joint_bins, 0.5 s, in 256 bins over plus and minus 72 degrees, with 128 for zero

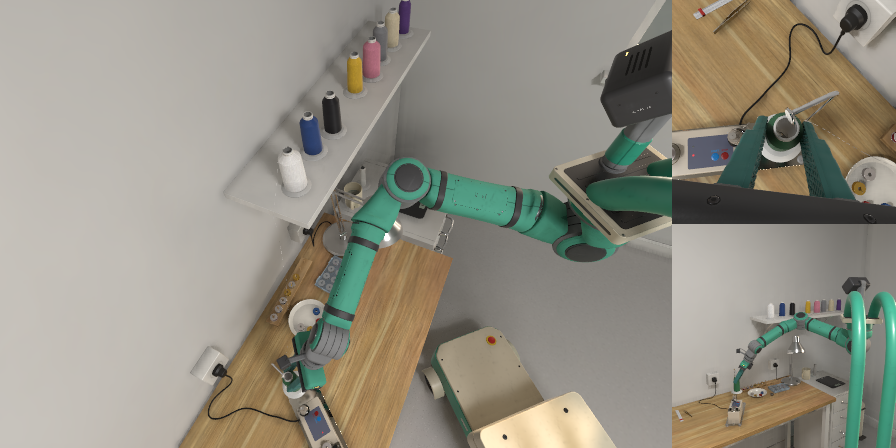R joints -54 105 -113 90 78 -52 -115, 47 771 200, 3 48 -88, 100 -6 0, 38. Camera -188 646 1187, 56 -13 -82, -32 -94 -7

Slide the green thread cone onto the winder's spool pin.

125 120 122 125 118 133 133 57
